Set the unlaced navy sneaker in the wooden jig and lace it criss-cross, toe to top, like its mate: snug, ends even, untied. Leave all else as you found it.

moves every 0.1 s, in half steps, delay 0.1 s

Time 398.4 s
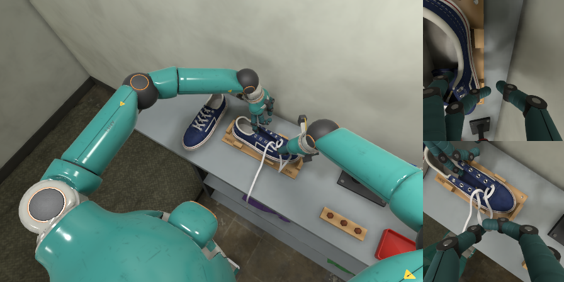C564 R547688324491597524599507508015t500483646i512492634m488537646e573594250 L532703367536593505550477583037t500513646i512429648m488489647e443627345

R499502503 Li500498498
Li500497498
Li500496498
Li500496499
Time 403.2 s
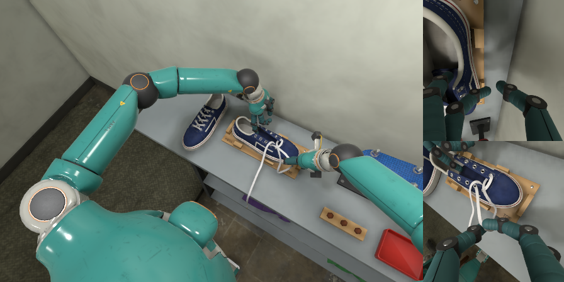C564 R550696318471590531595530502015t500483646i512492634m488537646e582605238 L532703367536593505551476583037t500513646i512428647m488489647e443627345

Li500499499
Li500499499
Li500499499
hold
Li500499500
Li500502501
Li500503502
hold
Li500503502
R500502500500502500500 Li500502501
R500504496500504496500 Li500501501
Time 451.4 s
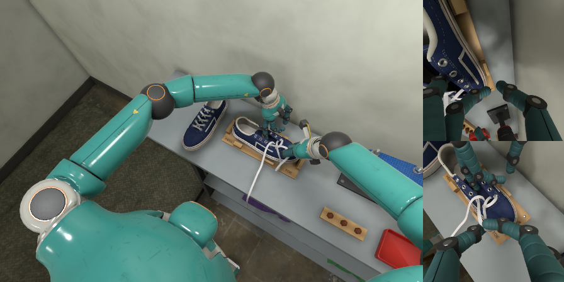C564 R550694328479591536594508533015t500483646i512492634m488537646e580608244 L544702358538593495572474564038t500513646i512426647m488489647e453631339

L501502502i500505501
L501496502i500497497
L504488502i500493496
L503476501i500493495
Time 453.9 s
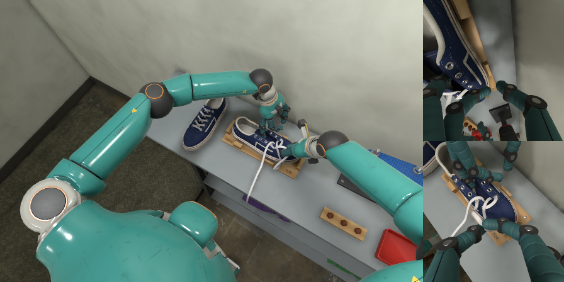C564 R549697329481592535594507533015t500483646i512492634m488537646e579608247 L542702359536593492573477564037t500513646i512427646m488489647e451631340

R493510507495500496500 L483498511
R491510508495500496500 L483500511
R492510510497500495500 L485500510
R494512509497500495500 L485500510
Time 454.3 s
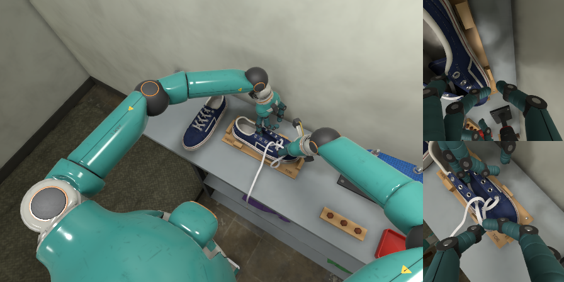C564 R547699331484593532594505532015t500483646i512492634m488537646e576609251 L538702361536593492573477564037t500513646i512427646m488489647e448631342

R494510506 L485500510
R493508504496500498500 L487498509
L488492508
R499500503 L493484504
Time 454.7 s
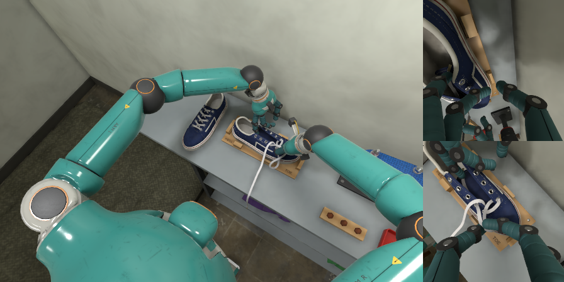C564 R546701332486594530595504532015t500483646i512492634m488537646e575609254 L535701363536593493573477564037t500513646i512427646m488489647e445630344

L498476501
L501470502
L502470503
L502476503
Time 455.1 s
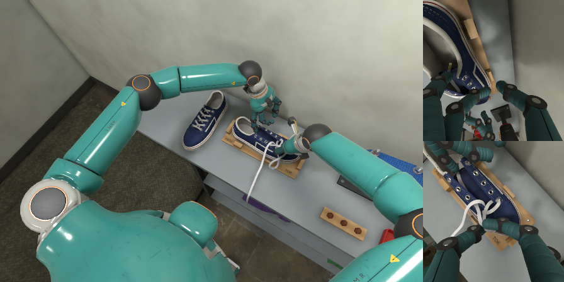C564 R546701332486594530595504532015t500483646i512492634m488537646e575609254 L535696363536593493573476564037t500513646i512427646m488489647e444627344

L501486502
L500494500
hold
hold
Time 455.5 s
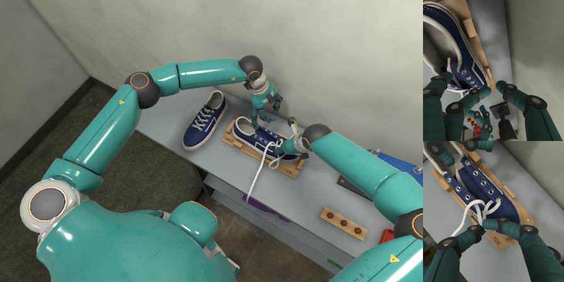C564 R546701332486594530595504532015t500483646i512492634m488537646e575609254 L535693364536593492573477564037t500513646i512427646m488489647e444626344

R498502501 L491502496501504502500
R497504502499502498500 L477504491502508506500
R494506506498502497500 L463506486501512513500
R493506507495502496500 L452508483504516517500
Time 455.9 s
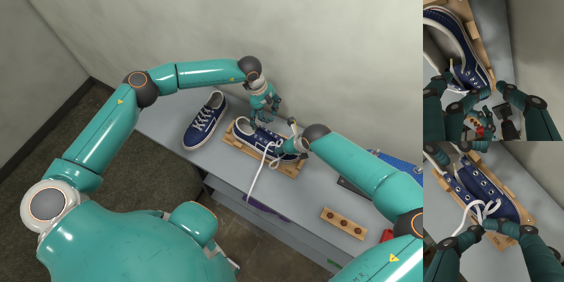C564 R546701333487595530595503532015t500483646i512492634m488537646e574609255 L533694363534594492575478562037t500513646i512427646m488489647e443625345

R493506507495504496500 L447510479503518519500
R493506507495504496500 L447512479502518518500e484482505
R493506504495502496500 L459510484501516513500e488484503
R495504503496502498500 L472506489502510511500e492492503
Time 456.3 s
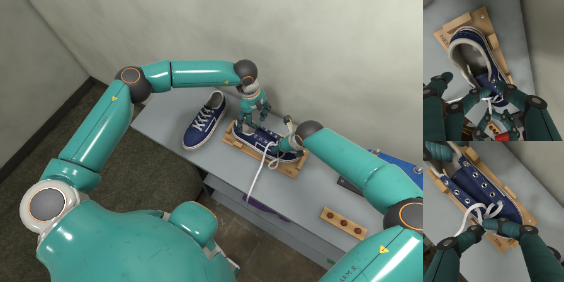C564 R544703334490596526596501529015t500483646i512492634m488537646e571609259 L520696358520598491586487550037t500513646i512427646m488489647e438621347

R498504501 L484504494500506507500
L494500499499502503500
hold
hold
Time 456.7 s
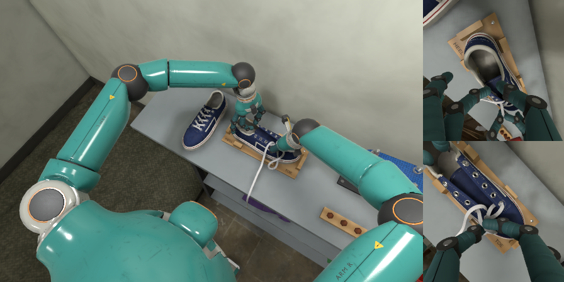C564 R544703335491596525596501529015t500483646i512492634m488537646e570609260 L517697357516598490588491547037t500513646i512427646m488489647e438621347

hold
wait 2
R503494493501506502500 L503492501
R506488484500512504500 L504484502501496497500
R512482474500518507500e514476474 L513482509501486494500
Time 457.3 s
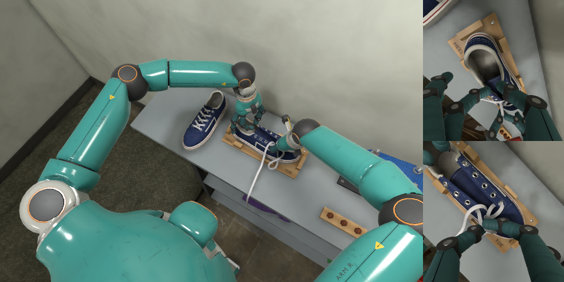C564 R544702334491596526597502526015t500483646i512492634m488537646e571608258 L518696357516598490588491547037t500513646i512427646m488489647e438620347

R512480464499522510500e519472467 L522488517499476491500
R512484459500524512500e522476460 L530494521500468488500
R513490456499524510500 L534498523501464487500
R510492456501522509500 L534498523501464487500
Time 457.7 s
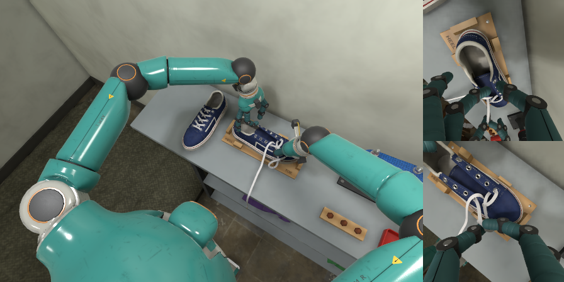C564 R546699326488595528599509510015t500483646i512492634m488537646e576603250 L523693361524597494576485563037t500513646i512427646m488489647e439620347

R505496456501520509500 L534500523501466487500
R505498459501520509500 L531500523501466487500
R502498463502518506500 L528502522501470487500
R503500467500514504500 L519512514499480491500
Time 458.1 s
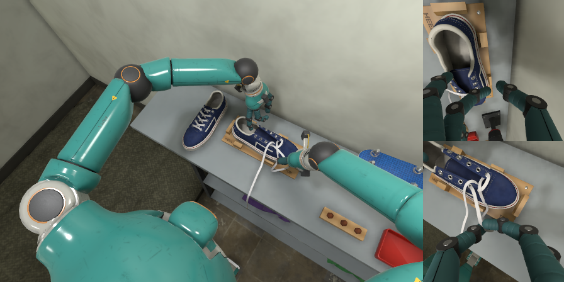C564 R548698317487594531599515494015t500483646i512492634m488537646e579600242 L530693366534594503556478580037t500513646i512427646m488489647e441621346

R502500473500510504500 L509524506500490496500
R500502478499506503500 L504528502
R500504481499506503500 L501528502
R499510487499506503500 L500526500
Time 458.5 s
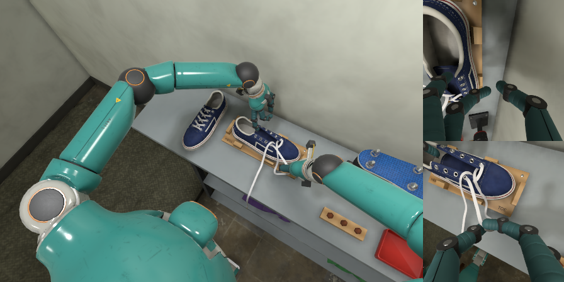C564 R548698311487594532598518488015t500483646i512492634m488537646e581599238 L532698368536593505549476584037t500513646i512427646m488489647e442625345

R498516489 L500524500
R498516494500502500500 L500516500
R499514498 L500510500
R502510506499498498500 L500506500i500501501
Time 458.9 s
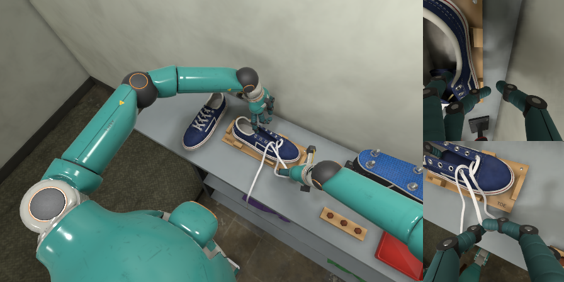C564 R548701309487594532597519485015t500483646i512492634m488537646e581601238 L532702368536593505550476583037t500513646i512427646m488489647e442627345

R504506510499494498500
R503502512502494499500e495498510
R503498508502496499500e495496508 Li500502501
R500498504
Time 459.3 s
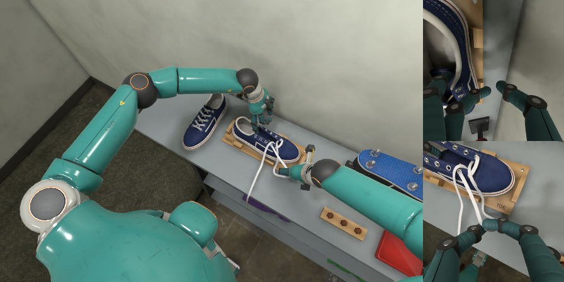C564 R548702311487594532598518488015t500483646i512492634m488537646e580601240 L532703368536593505550476583037t500513646i512427647m488489647e442627345

hold
Li500502500
Li500501499
Li500500499
Li500498498
Li500496499
Li500495499
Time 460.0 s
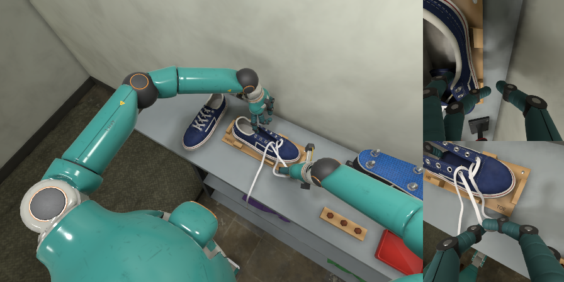C564 R548702312487594532598518489015t500483646i512492634m488537646e580601240 L532703368536593505550476583037t500513646i512429646m488489647e442627345

Li500497500
Li500500501
Li500503502
R500498500 Li500506503
R499492503 Li500508503
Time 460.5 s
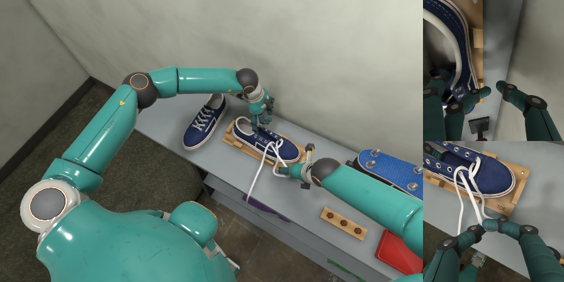C564 R548702311487594532598518488015t500483646i512492634m488537646e580601240 L532703368536593505550476583038t500513646i512426647m488489647e442627345

R500486507500498500500 Li500509503
R498478511 Li500506501
R496472512499498498500 Li500501499
R495468515 Li500496497
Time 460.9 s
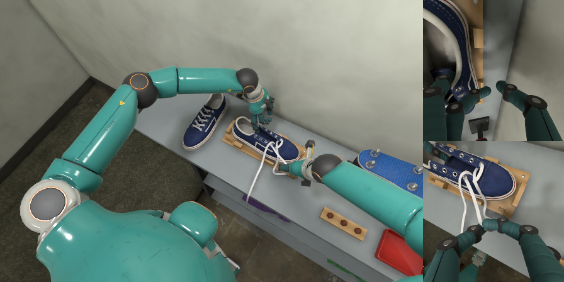C564 R548697313487594532598517490015t500483646i512492634m488537646e580599240 L532703368536593505550476584034t500513646i512433649m488489647e442627345

R495468518496498498500 Li500490495
R494470520493498497500 L500500500i500487494
R492472521491498496500 Li500487495
R493474523488498493500 Li500493498
